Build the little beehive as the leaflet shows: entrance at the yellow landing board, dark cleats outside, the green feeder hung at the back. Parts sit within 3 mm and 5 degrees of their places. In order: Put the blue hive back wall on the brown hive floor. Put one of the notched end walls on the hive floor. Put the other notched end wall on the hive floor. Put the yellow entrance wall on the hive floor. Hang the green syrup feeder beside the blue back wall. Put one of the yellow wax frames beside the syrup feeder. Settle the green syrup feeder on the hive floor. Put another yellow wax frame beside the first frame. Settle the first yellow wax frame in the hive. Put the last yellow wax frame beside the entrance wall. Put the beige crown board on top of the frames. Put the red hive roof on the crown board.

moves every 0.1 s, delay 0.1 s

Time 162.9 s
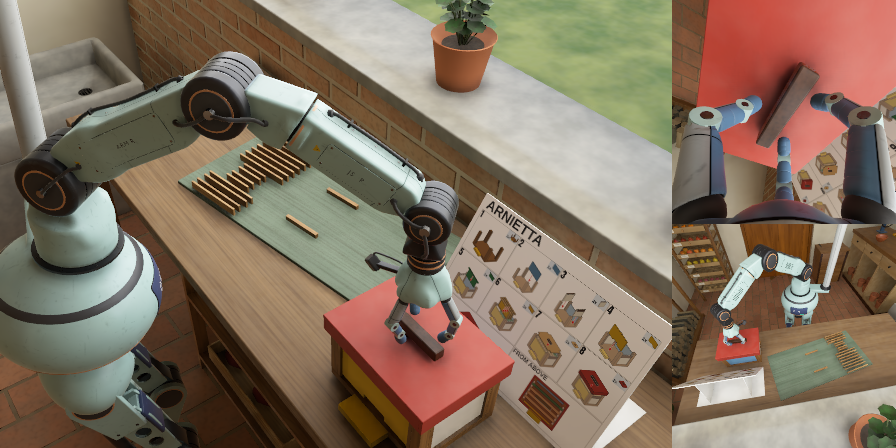C542 R534733447501600497584501555078t500453647i541524646m459523647e456636474

R498475501496499489500
R497479501494500484500
R495479502494500482500
R493478502494499481500
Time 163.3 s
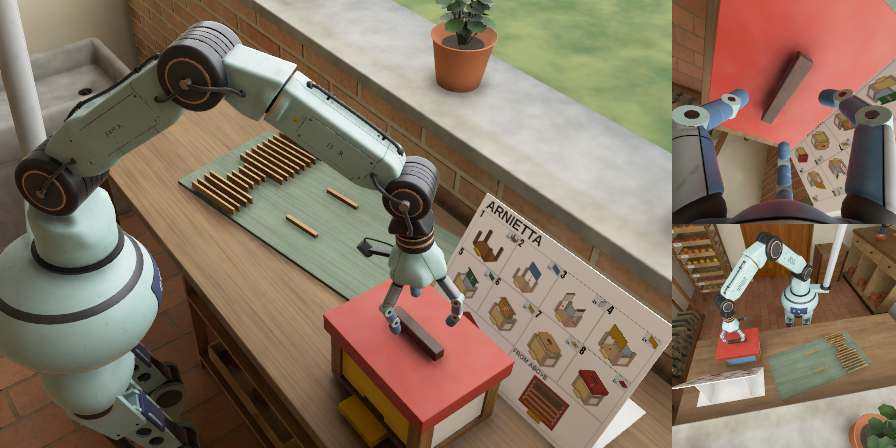C542 R533723448520597489582489556088t500448647i545526646m455526647e445621478

R491478502494499481500
R489479503494500482500
R486480504495500482500
R483481505495499482500
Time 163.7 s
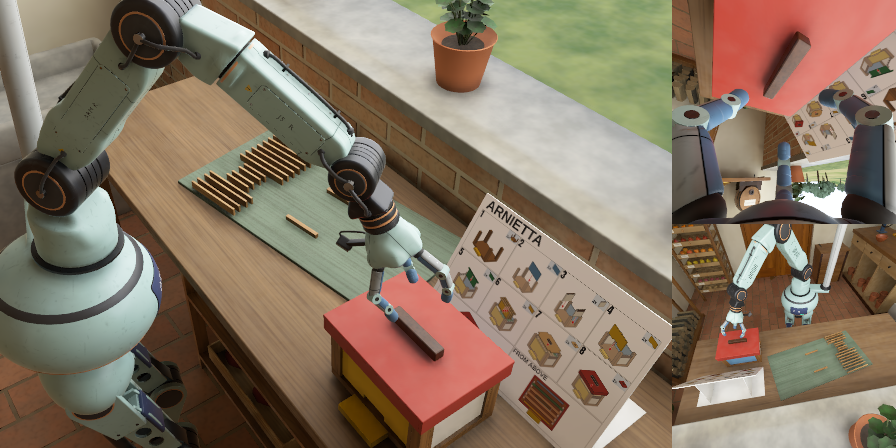C542 R530713449546587481576472558088t500448646i545526646m455526646e431609483

R479482506495499481500
R477484507495499482500
R474487508495499483500
R473489508495499484500
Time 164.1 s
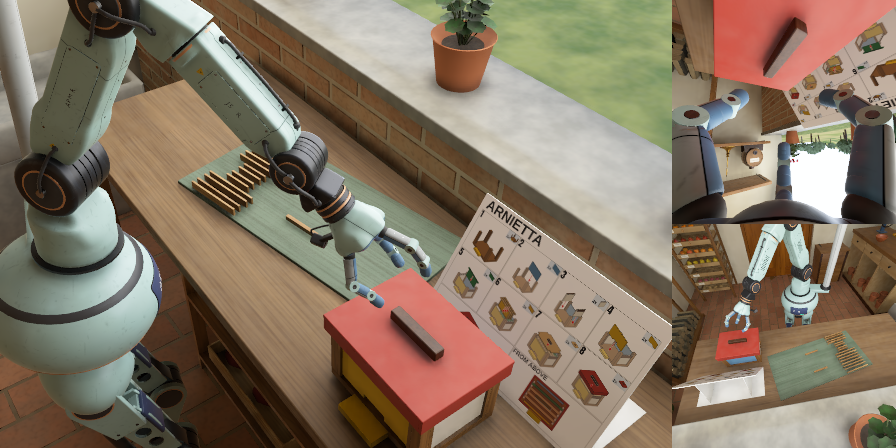C542 R521705451568569476565457562088t500448646i545526646m455526646e418602488

R477492506496500488500
R482494505498500492500
R491498503499500496500
hold
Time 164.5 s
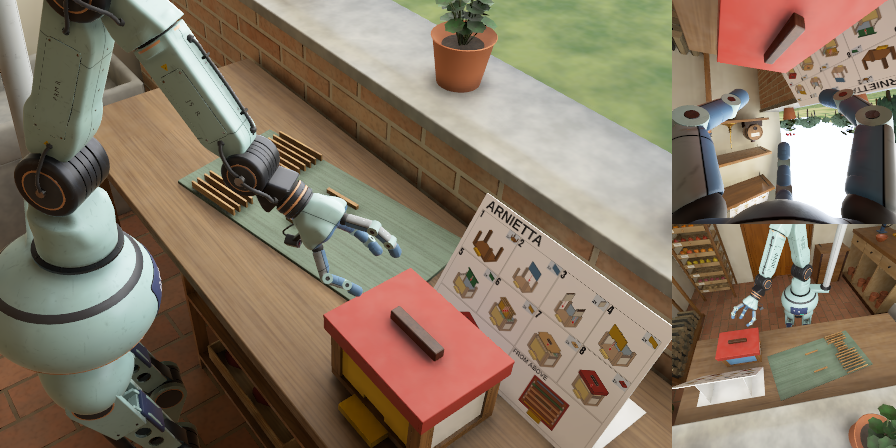C542 R512702454578556474558450565088t500448646i545526646m455526646e412599489

hold
hold
hold
hold
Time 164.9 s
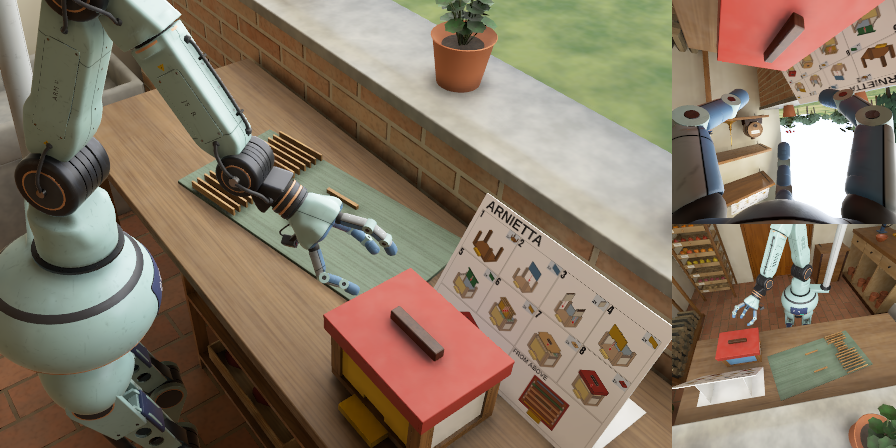C542 R512702454579556473557450565088t500448646i545526646m455526646e412600489

hold
hold
hold
hold
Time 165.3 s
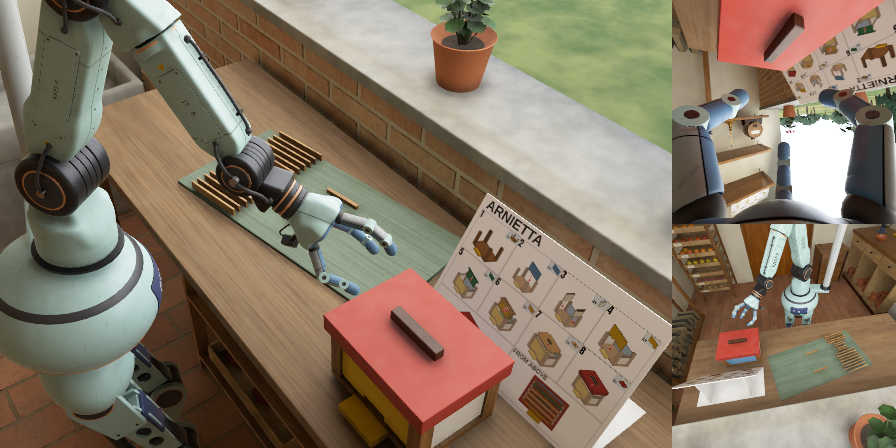C542 R512702454579556473557450565088t500448646i545526646m455526646e412600489

hold
hold
hold
hold
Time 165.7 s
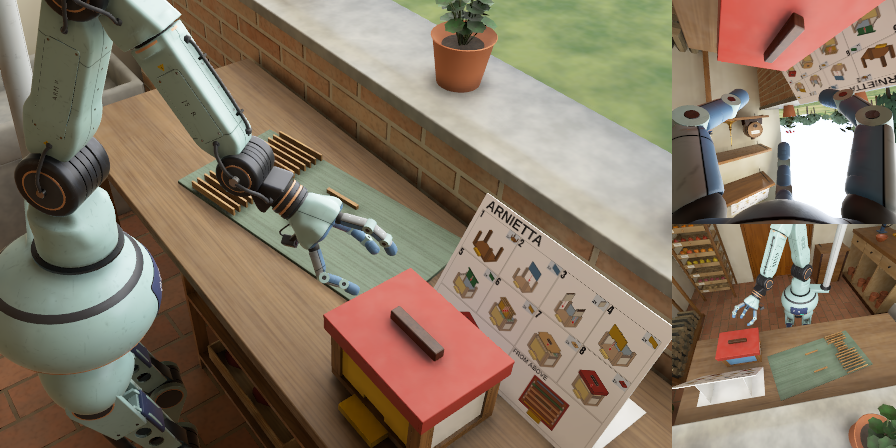C542 R512702454579556473557450565088t500448646i545526646m455526646e412600489

done
